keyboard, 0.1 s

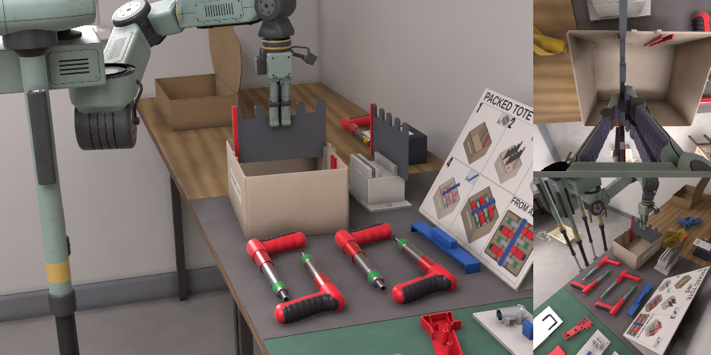R 10 484 1865, 0 100 -1, 17 -1 -98, 6. Base. Camera 695, -1 32 95, 100 4 0

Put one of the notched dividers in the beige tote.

> f14 x5
